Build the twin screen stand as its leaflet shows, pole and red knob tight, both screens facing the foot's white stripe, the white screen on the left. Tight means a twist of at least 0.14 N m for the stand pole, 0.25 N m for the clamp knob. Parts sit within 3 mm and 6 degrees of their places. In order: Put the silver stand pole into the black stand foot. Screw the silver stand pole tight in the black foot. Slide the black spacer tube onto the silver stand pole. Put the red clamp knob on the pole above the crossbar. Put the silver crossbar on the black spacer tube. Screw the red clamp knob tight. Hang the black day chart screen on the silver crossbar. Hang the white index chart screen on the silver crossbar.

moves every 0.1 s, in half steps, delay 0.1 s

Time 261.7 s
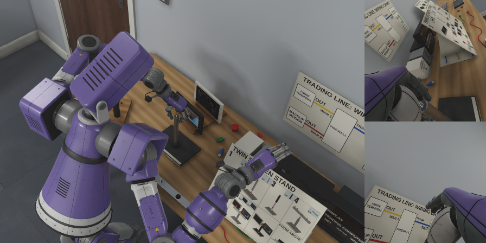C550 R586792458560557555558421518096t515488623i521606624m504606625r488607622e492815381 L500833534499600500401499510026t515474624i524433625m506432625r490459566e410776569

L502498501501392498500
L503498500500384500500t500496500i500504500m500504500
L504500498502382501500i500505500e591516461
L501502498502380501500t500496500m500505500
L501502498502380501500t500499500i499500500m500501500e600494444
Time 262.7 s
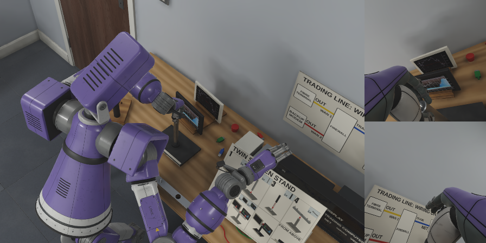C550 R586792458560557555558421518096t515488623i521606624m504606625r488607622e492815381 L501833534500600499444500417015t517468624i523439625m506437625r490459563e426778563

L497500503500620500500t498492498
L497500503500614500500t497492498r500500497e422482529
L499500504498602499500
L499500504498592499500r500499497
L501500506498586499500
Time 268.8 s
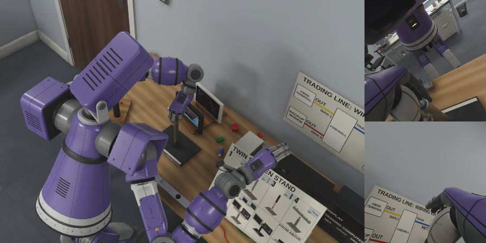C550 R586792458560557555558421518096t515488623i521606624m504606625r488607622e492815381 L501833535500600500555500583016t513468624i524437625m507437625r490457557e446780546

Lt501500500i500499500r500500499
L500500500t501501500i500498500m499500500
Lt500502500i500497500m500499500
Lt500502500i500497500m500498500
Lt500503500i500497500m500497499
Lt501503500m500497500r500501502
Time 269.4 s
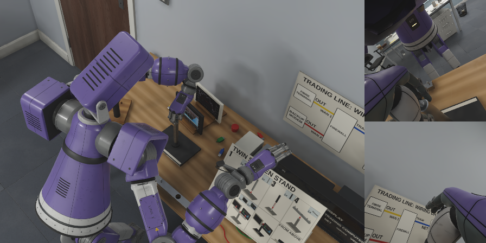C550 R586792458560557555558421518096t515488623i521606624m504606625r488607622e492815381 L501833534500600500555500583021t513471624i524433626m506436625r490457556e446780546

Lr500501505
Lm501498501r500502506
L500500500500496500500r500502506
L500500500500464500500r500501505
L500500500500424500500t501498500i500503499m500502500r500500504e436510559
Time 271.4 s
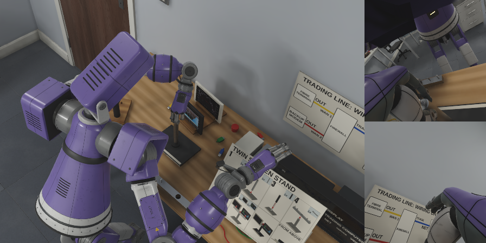C550 R586792458560558555559421518096t515488623i521606624m504606625r488607622e493815381 L501833534501600499545500589011t522466623i524437625m505442624r490460559e445780547

L497498500t490478491i497517494m501506497r500499498
L496498502502506501500
Lt487478490r500499498
hold
Lt492482493i498514495m501504497
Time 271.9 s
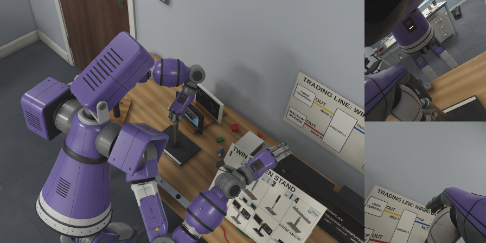C550 R586792458560557555558421518096t515488623i521606624m504606625r488607622e493815381 L501833534500600500560500580011t522466623i524437626m505443624r490458556e448780544

Lt495493498i499505499m500502499r500500501
Lt500501500i500499500m500499500r500501501
Lt500501500i500499500
Lt500501500i500498500m500498500
Lt500501500i500498500m500497500
L499500502t499504500i500495500m500494500r500500501
Lt495507500i500497499m501491500r500501505
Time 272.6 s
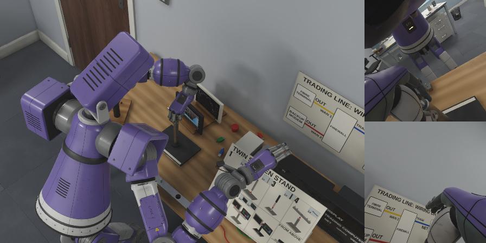C550 R586792458560557555558421518096t515488623i521606624m504606625r488607622e493815381 L501833534500600500560500580017t523469624i524434626m504439624r490459557e448780544

Lt494506501i500498500m502491501r500501505
Lm502495501r500501506
L500500500500494500500t497501500r500500505
L500500500501458498500t498500500m500501500e467502535
L500502500501416498500
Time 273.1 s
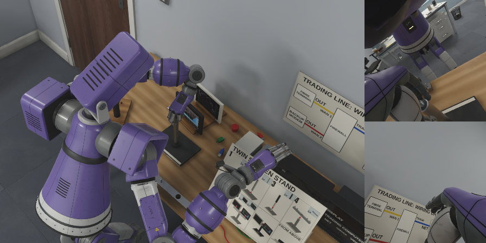C550 R586792458560557555558421518096t515488623i521606624m504606625r488607622e493815381 L501833534500600500557500582030t516475624i524431626m506430625r490460565e446780547

L497500503498388499500r500500501e402512583
L497500503498380499500
L499498502498378499500e386500570
L500500497498380499500
L498498499497392497500
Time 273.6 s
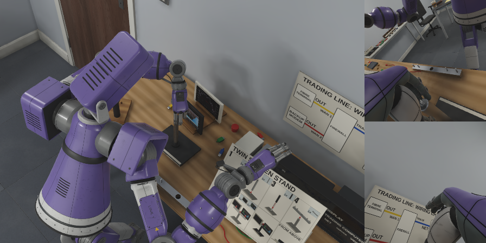C550 R586792458560557555558421518096t515488623i521606624m504606625r488607622e492815381 L501833535499600502465498594029t515475625i524431626m506431625r490460566e421781565

L498498499497398497500e432454530
L498498499498408499500
L500498497500416497500
L498500496500420497500e483470505
L498500496498418499500e490518502
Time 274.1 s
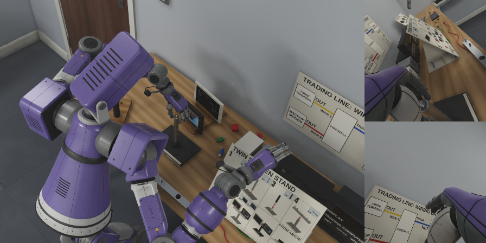C550 R586792458560557555558421518096t515488623i521606624m504606625r488607622e493815381 L500833534499600501407499537029t515475625i524431626m506431625r490460566e410769569

L498500499498410499500e501568498
L502498501500398497500e523570491
L504500501501388498500
L504498498501390498500
L501498498501430498500
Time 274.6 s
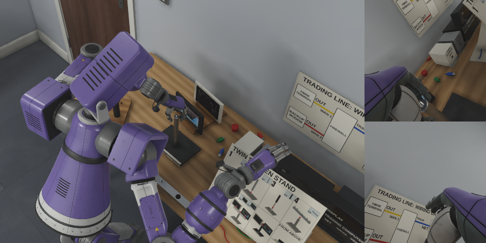C550 R586792458560557555558421518096t515488623i521606624m504606625r488607622e493815381 L500833534500600500411500455029t515475625i524431626m506431625r490460566e418782566

L500500500502470501500
L499500502500494503500
hold
Lt500502500i500498500m500497500
L500496500t500508500i500492500m500492500
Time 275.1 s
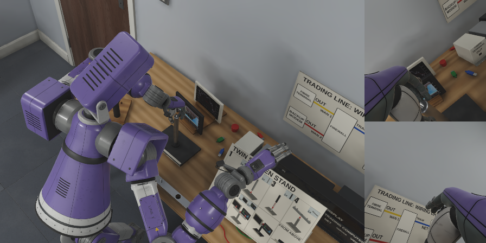C550 R586792458560557555558421518096t515488623i521606624m504606625r488607622e493815381 L501833534500600500423500436029t515475625i524431626m506431625r490460566e421782565

L499488502m500492500
L499474502
L496464502t500501500i500500499m500499500
L485460509497500497500t500505500i500496500m500495500e478474511
L469460519494500495500t500509500i500491500m500492500
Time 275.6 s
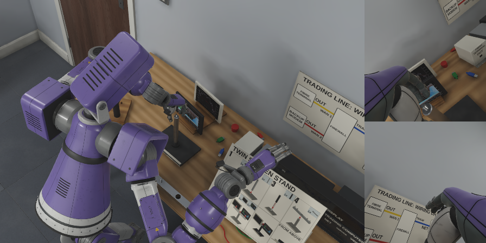C550 R586792458560557555558421518096t515488623i521606624m504606625r488607622e493815381 L500827534500600500423500436044t515483625i524424625m506423625r490460566e420779566

L451466532489500491500m500492500
L435478542486500489500
L419488552483500486500
L408496559481500485500e347514514
L403500563480500484500e334510499
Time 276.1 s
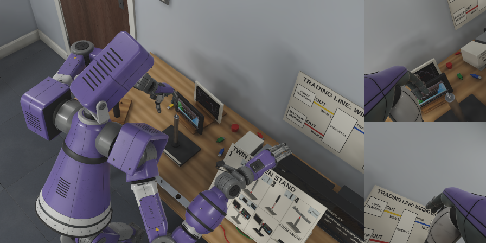C550 R586792458560557555558421518096t515488623i521606624m504606625r488607622e492815381 L485821544509599489423500436062t515492625i524415626m506415625r490460566e391780572

L400502563480500484500e330508480
L402502560480500484500e341502464
L401502564480500484500
L403502563480500484500
L403502563480500484500
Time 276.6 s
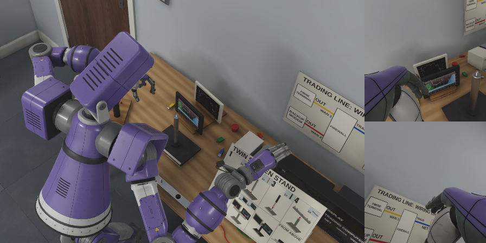C550 R586792458560557555558421518096t515488623i521606624m504606625r488607622e493815381 L461821560523593471423500436062t515492625i524415626m506415625r490460566e352780563

L400504563480500484500
L401502564480500484500
L401502564480500484500
L403504563480500484500
L406508558481500482500
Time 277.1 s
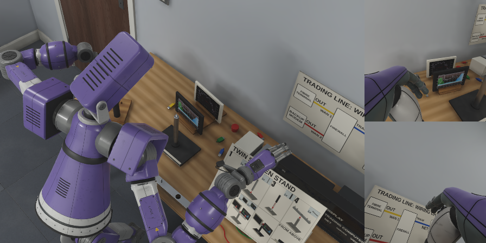C550 R586792458560557555558421518096t515488623i521606624m504606625r488607622e493815381 L436821576536582456423500436062t515492625i524415626m506415625r490460566e332777549

L412514555480500481500
L426532546481500482500
L441548537480500484500
L464566525481500485500
L480576515483500486500
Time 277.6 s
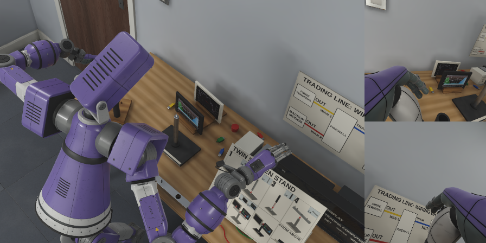C550 R586792458560557555558421518096t515488623i521606624m504606625r488607622e493815381 L418828588548567443423500436062t515492625i524415626m506415625r490460566e330779547

L495572506488502490500e525526523
L502560501491502492500e523524519
L506536499
L505522497497500497500
L504508498
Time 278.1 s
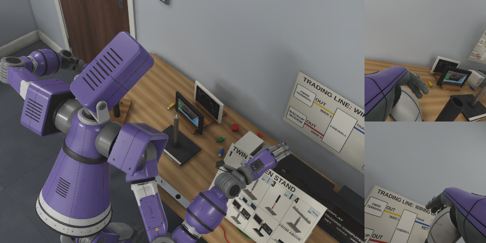C550 R586792458560557555558421518096t515488623i521606624m504606625r488607622e493815381 L417842589552558437423500436062t515492625i524415626m506415625r490460566e335785550

hold
L500500500
hold
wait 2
L505504494
L510510488t500497500i500502500m500503500
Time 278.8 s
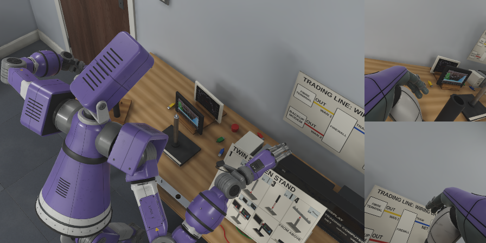C550 R586792458560557555558421518096t515488623i521606624m504606625r488607622e492815381 L417843589552557437423500436062t515492625i524415626m506415625r490460566e335785550

L516518480t500495500i500505500m500505500
L523524475t500495500m500505500
L528530469t500496500i500505500m500505500e501518496
L529532467t500499500i500501500m500501500e501520496
L527530467t500494500i500503500m500503500r500500499e501520496
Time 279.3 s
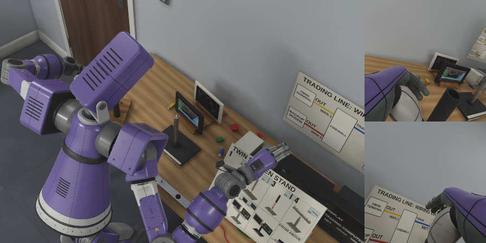C550 R586792458560557555558421518096t515488623i521606624m504606625r488607622e492815381 L423849582552557437423500436051t515486625i524420626m506421625r490460566e336788550

L524524473t500497500i500505500m500504500r499500500e501518496
L518518478t500492500i500510500m500510500r500500501e501516496
L511512486t500489500i500512500m500512500r500500501e499514494
Lt500489500i500508500m500511500e498508496
L501502498t500496500i500506500m500505500
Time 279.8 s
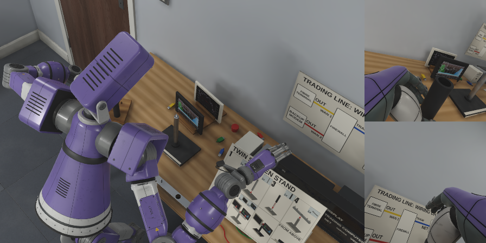C550 R586792458560557555558421518096t515488623i521606624m504606625r488607622e493815381 L427853577552557437423500436029t515476625i524432626m506432625r490460567e336792549

Lt500498499i500502499m500501499r500500499
Lt500491497i499505498m500504498r500500497
Lt501484496i499506498m500506497e498506496
Lt501484496i499507499r500500497
Li499508498m500508497r500500497
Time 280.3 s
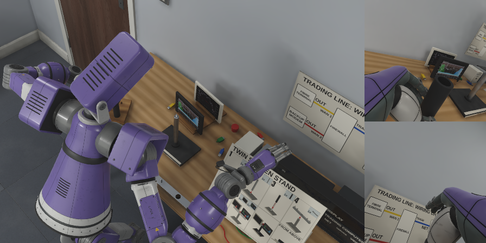C550 R586792458560557555558421518096t515488623i521606624m504606625r488607622e493815381 L427854577552557437423500436026t515475624i524433625m506433625r490460564e335793549

Lr500500497
Lr500500497
L500492500t501485496r500499497
L500482500
L500464500m499507498r500499497
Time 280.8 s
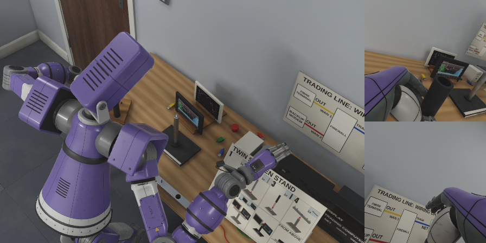C550 R586792458560557555558421518096t515488623i521606624m504606625r488607622e493815381 L427853577552557437423500436026t515475624i524434625m507433625r490459559e335792548

L500448500
L500434500
L500428500t502485496r500499499
L500436500
L500454500
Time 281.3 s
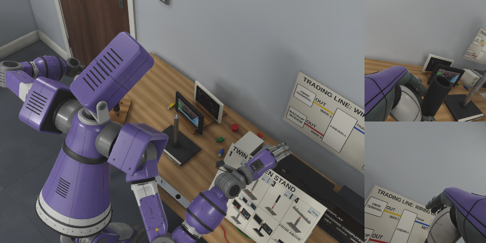C550 R586792458560557555558421518096t515488623i521606624m504606625r488607622e493815381 L427838577552557437423500436026t515474624i524434625m506433625r490458556e331785547

L502474501500500500500
hold
hold
hold
L507496495
L516490490
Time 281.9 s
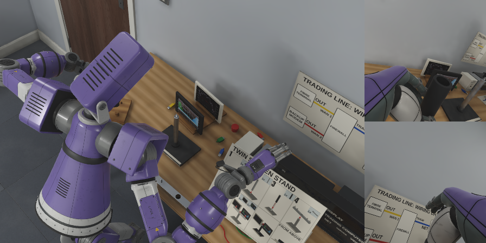C550 R586792458560557555558421518096t515488623i521606624m504606625r488607622e493815381 L427834577552557437423500436026t515474624i524434625m506433625r490457556e331783546

L532482482500498500500
L549474475
L566464463502498501500
L579458456502496501500
L586454451
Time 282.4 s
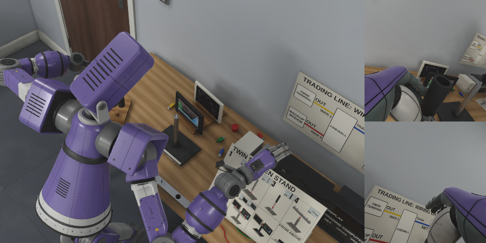C550 R586792458560557555558421518096t515488623i521606624m504606625r488607622e493815381 L439827570553558438424500435026t515474624i524434625m506433625r490457556e333784549

L590450450500496500500e533502532
L592450451500496500500e545502539
L590452452e553500543
L589454451500496500500e561504545
L589452451
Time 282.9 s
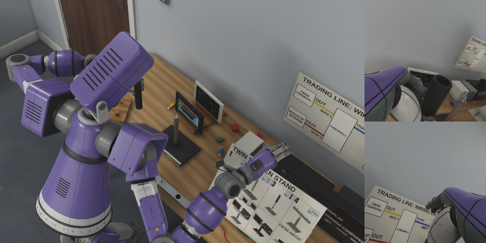C550 R586791458561557555558421518096t515488623i521606624m504606625r488607622e492815381 L462815557554558440425500433026t515474624i524434625m506433625r490457556e345785558

L590452450500496500500
L592448451502496501500
L590450452502494501500
L589452451
L582460453501496498500e602502527
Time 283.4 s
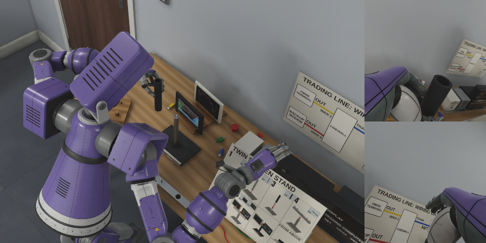C550 R586792458561557555558421518096t515488623i521606624m504606625r488607622e493815381 L485803544555560442428500431026t515474624i524434625m506433625r490457556e369788569

L571470460500496500500
L555482470
L539492480500498500500
L522500489
L509506495
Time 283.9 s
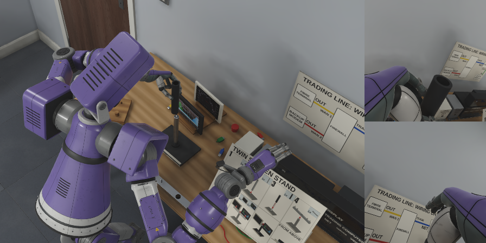C550 R586792458560557555558421518096t515488623i521606624m504606625r488607622e493815381 L499797536557560443429500429026t515474624i524434625m506433625r490457556e386788571

hold
hold
hold
L500504500
L498510499
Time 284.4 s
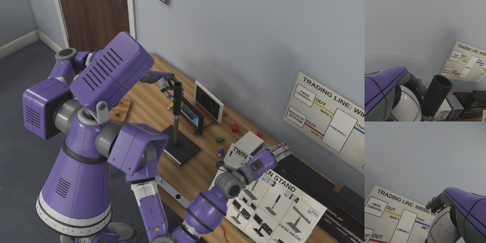C550 R586792458560557555558421518096t515488623i521606624m504606625r488607622e493815381 L500799535557560443429500429026t515474624i524434625m506433625r490457556e386789571

L498516499501500498500
L498520499
L500522500
L500520500
L500516500
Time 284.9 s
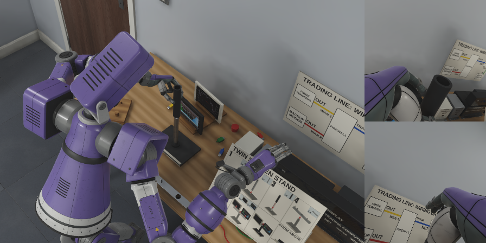C550 R586792458560557555558421518096t515488623i521606624m504606625r488607622e493815381 L500803535557560444429501429026t515474624i524434625m506433625r490457556e386792570

L498514499
L500510500
L500508500
hold
hold
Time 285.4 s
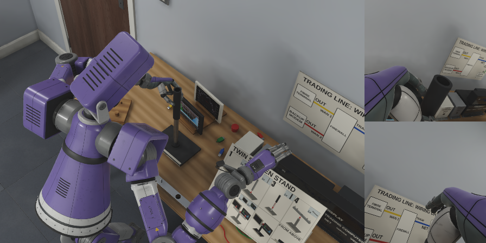C550 R586792458560557555558421518096t515488623i521606624m504606625r488607622e493815381 L500806535557560444429501429026t515474624i524434625m506433625r490457556e385794569

hold
L500508500
L500518500
L499534502e494514495
L499548502e492520494
L500568500e492534488
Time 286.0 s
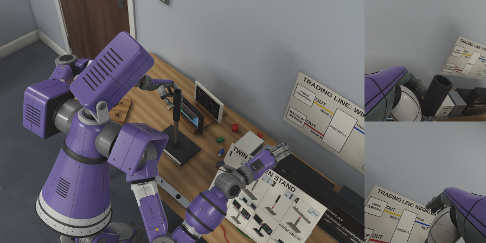C550 R586792458560557555558421518096t515488623i521606624m504606625r488607622e493815381 L500811535557560444429501429026t515474624i524434625m506433625r490457556e384797569

L500578500e491544482
L500586500e491546480
L500586500
L500588500
L500584500
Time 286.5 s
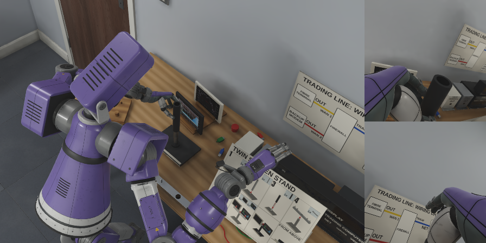C550 R586792458560557555558421518096t515488623i521606624m504606625r488607622e493815381 L500831535557560444429501429026t515474624i524434625m506433625r490457556e382809563

L500582500
L500578500
L500560500
L500542500e500514490
L500526500
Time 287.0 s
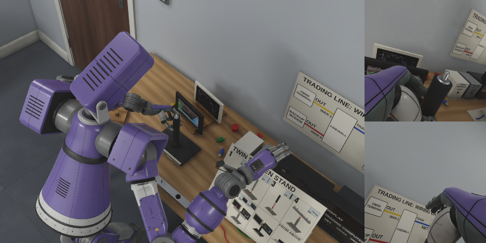C550 R586792458560557555558421518096t515488623i521606624m504606625r488607622e493815381 L500850535557560444429501429026t515474624i524434625m506433625r490457556e381817558

L500516500
hold
Lm500508497
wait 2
Lt501493499i499504499m500504499
Lt499500500i499500500m499500500
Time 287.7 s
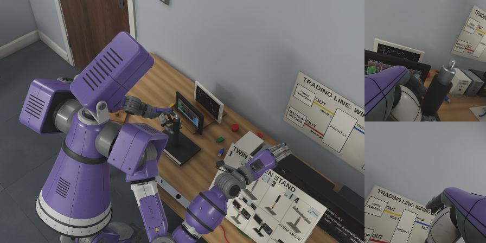C550 R586792458560557555558421518096t515488623i521606624m504606625r488607622e493815381 L500853535557560444429501429026t516474624i524434625m506434625r490457556e381817558

Lt500501500i500499500m500499500
Lt500501500i500498500m500498500
Lt500502500i500498500m500498500
Lt500502500i500497500m500497500
L500500500t500504500i500495500m500495500r500501504
Lt500503500r500501505
Lr500501505
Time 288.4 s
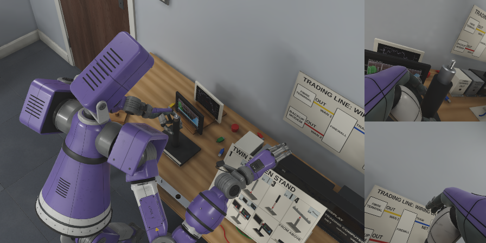C550 R586792458560557555558421518096t515488623i521606624m504606625r488607622e492815381 L500853535557560444429501429036t515479624i523428625m506428625r490458558e381817558

Lm501499500r500501505
Lr500501505
hold
hold
hold
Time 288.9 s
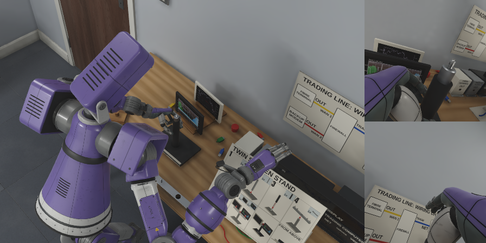C550 R586792458560557555558421518096t515488623i521606624m504606625r488607622e493815381 L500853535557560444429501429039t515480624i523426625m507426625r490460566e381817558

Ri501500500r500492501
Ri502500500m501500500r500462496
Ri502500500m502500500r502437471
Rr502447450
Rr503473454
Rr501496473
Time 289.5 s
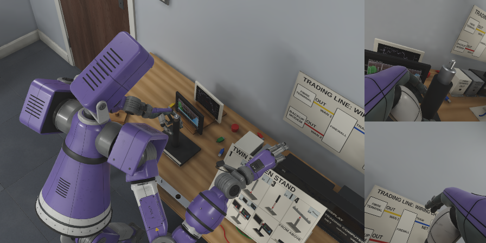C550 R586792458560557555558421518096t515488623i523606624m506606625r490541583e493815381 L500853535557560444429501429039t515480624i523426625m507426625r490460566e381817558

Rr500500491
Rr500501496
R502500504t500505501i501491501m500494500 L499498502t500505500i500494500m500494500
R508500512502500501500t500511501i501486501m500489500 L495494506t500511500i500489500m500489500
R517502527503498505500t500512501i500486500m500488500 L488488511i500490500m500490500
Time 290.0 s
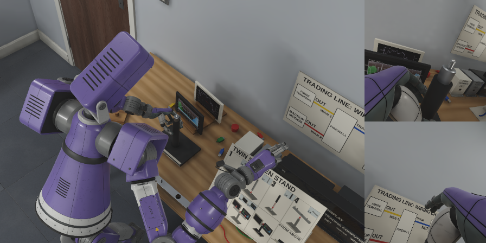C550 R586792458560557555558421518096t515491624i524600625m506603625r490540567e494816382 L500852535557560444429501429044t515483624i523423625m507423625r490459566e381817558

R526504544508496509500t500513500i500488500m500488500 L480480518
R529504562508496512500t500512500i500495500m500488500 L470472524502498501500t500503500
R524506581506498512500t500506500i500495500m500494500 L458466533506494499500
R509508593501500511500t500505500i500497500m500495500 L445462535508490499500
R490508598498502509500t500504500i500498500m500499500r500500499 L434462537513486497500
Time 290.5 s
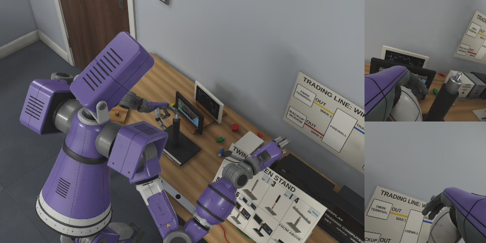C550 R592793474554559560565426516063t515508624i524585625m506586625r490540566e508819393 L492846542559561447431503427061t515492624i523415625m507415625r490459566e371811560

R472508601492502506500t500511499i500495500m500495499r500500498 L427468536517480495500
R456510601488504506500t500502500i500499500m500499500r500499500 L420476535519474495500e417496466
R447510604483504505500t500498500m500499500r500500501 L418488534522472495500
R444510604483506505500i500502500r500500501 L418502534522472495500
R444510607483506505500 L417518533522470495500
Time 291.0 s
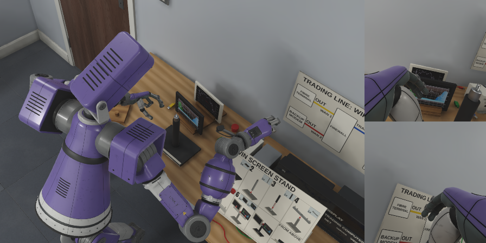C550 R584796499552568552570431520056t515512624i524582625m506583625r490540566e523820411 L473840552570565471448518417062t515492624i523415625m507415625r490460566e350810551

R444512604485506503500 L419530532522470495500
R446514601485504503500 L433534528521474494500e450508447
R445514602483504505500 L445534523518478497500e464508455
R445512605483504505500 L459528516513484497500
R443512608483504505500 L471520510508490499500
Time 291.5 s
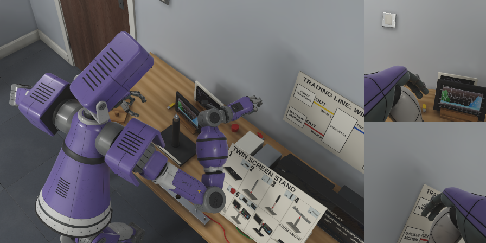C550 R570799525552576539573437525058t515510624i524583625m506583625r490540566e532820440 L456847561576565499468535412062t515492624i523415625m507415625r490460566e337812539

R448518602483502505500 L485512506506494499500
R457526591484502507500 L495504503
R471544577483502512500
R486560561483500517500e480500556
R503580547484498520500e486504530
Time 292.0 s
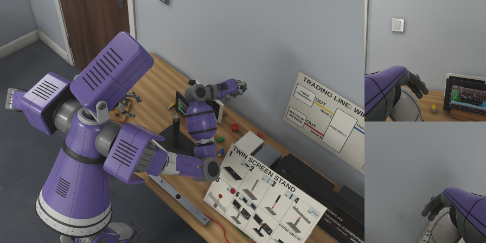C550 R560807548547584526578446532058t515510624i524583625m506583625r490540566e526821466 L453849562576565504472538412062t515492624i523415625m507415625r490460566e336813537

R519594531485498524500e489508514
R528604523486498527500e488510506
R530608520484498529500e489506507
R532610518484498529500
R530610520484498529500
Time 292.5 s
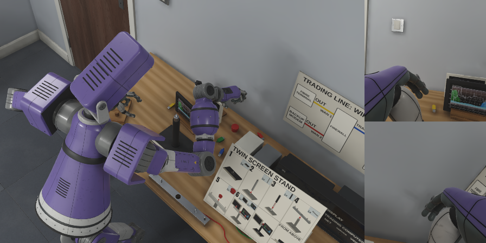C550 R565832555526595513587470539058t515510624i524583625m506583625r490540566e524823470 L453849562576565504472538412062t515492624i523415625m507415625r490460566e336813537

R529610518484498529500
R527604517487498525500
R525594513489500522500
R520574511492500516500
R512552507494500511500
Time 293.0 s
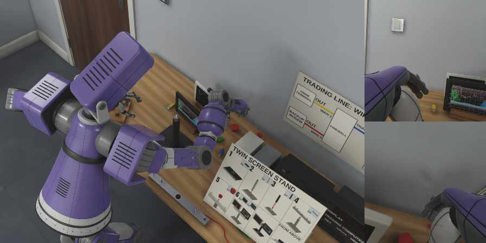C550 R571859559504600501591496542058t515510624i524583625m506583625r490540566e521821478 L453849562576565504472538412062t515492624i523415625m507415625r490460566e336813537

R507534504
R504516501
hold
R500502500
hold
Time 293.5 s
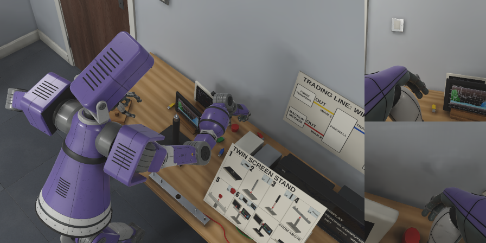C550 R572865560501600500591500542058t515510624i524583625m506583625r490540566e520820480 L453849562576565504472538412062t515492624i523415625m507415625r490460566e336813537

hold
R500508500
R502516501t500503500i500497500m500497500
R502530501t500505500i500498500m500498500
R502540501t500511500i500495500m500496500r500500498
R500546500t500502500i500499500m500499500r500500499
